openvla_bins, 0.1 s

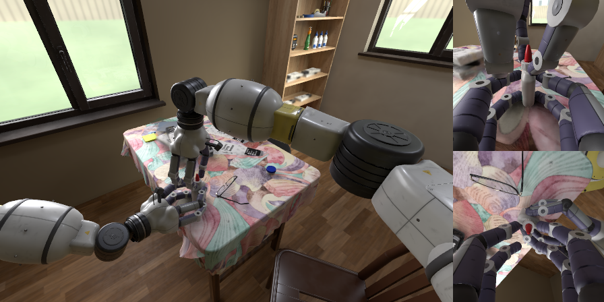R -140 101 800, -10 79 60, -31 55 -78, 38, tips 30 -32 234, 29 32 234, -29 32 234, -29 -31 235. L -117 172 830, 62 -26 74, 77 36 -52, 25, tips 29 24 233, 29 -26 234, -29 -25 233, -29 25 233. Camera 660, 0 -82 -57

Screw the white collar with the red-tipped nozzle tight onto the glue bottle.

128 130 125 128 103 111 48 128 128 128 128 128 128 128 128 128 128 128 128 128 128 128 128 128 128 13 128 128 128 128 128 128 128 128 128 128 128 128
